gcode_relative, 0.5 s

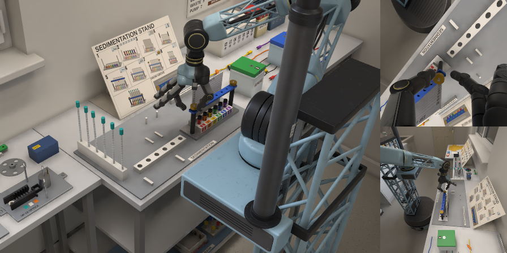R 483 -181 937, -1 0 -100, 77 64 0, 34, tips 0 -31 176, 30 122 160, 0 26 178, -30 125 157. Camera -419 969 1952, 49 -63 -60, -76 -65 6

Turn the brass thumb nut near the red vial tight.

G91 G1 X-7.2 Y-23.9 Z0.1 A0.0 B0.0 C0.0 S22.1
M100 (thumb) 0.0 -0.1 0.3
